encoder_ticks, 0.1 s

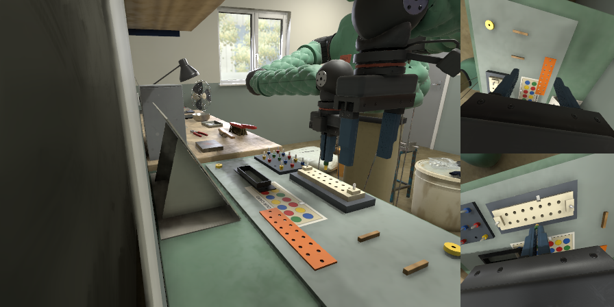R joints 74 -4 -84 75 -108 93 -91, 742 317 980, -1 -1 -100, 20 98 -1, 5. L joints 89 53 -94 73 -90 86 99, 921 514 1072, 0 0 -100, 98 -20 0, 72. Torso joints 783. Base. Camera 1299 707 1193, -50 -81 -30, -84 54 -3
2885,2000,1098,2897,817,3105,1011,5,3066,2646,983,2882,1030,3021,3176,72,783,0,0,2048

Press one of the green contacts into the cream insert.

2891,1945,1092,2826,815,3090,998,0,3066,2646,983,2883,1029,3022,3177,72,783,0,0,2048
